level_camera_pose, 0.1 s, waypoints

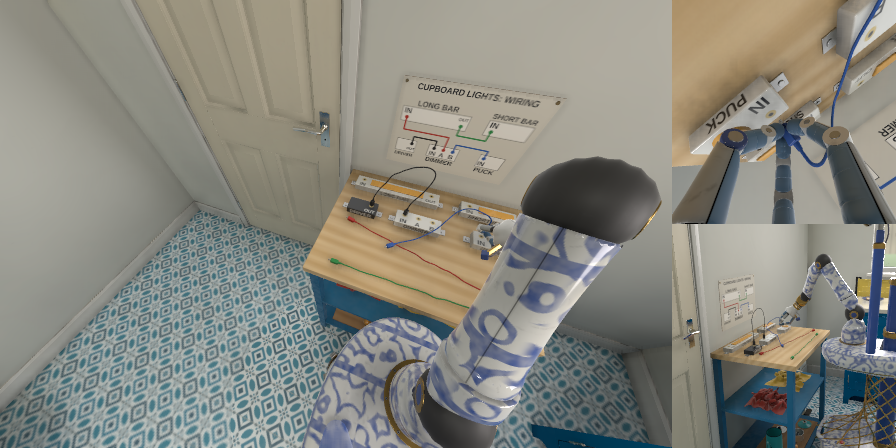R 489 595 413, 6 75 66, -11 -65 75, 7, tips 0 -8 145, 13 5 146, -11 5 145. Base. Camera 660, 0 80 60, 100 0 0
R622649353506575566489435575007t500500500i500500500m500500500 B500500500

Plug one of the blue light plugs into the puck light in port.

R623650353506571570489431571000i484498493m514498494
